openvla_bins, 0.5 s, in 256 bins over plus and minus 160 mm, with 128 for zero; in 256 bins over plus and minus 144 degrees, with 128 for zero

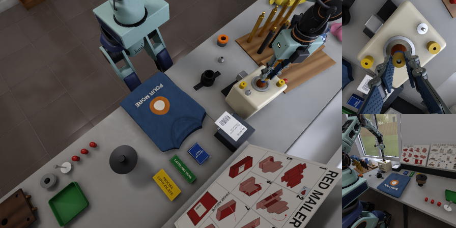R 364 -147 621, 4 37 93, 100 -8 -1, 22. Base. Camera 759, -4 -36 -93

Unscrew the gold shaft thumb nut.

127 128 128 126 107 75 18 128 128 128
